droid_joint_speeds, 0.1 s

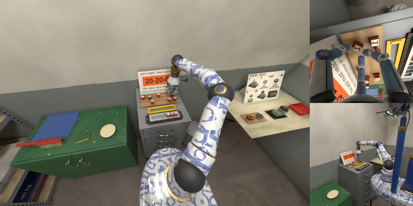R joints 47 59 75 73 -55 87 -118, 598 -105 61, 0 1 -100, -75 66 1, 26, tips 0 -40 147, 11 6 147, -10 6 147. Torso joints 591. Base. Head -10 48. Camera 18 137 604, 66 -12 -74, -18 -98 0

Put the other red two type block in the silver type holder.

[0.02, 0.05, -0.06, 0.13, -0.04, -0.14, 0.06, 0.81, 0.000, 0.000, 0.000, 0.000, 0.000, 0.000, 0.000, 0.000, 0.000, 0.000, 0.000, 0.000, 0.00, 0.00, 0.00]
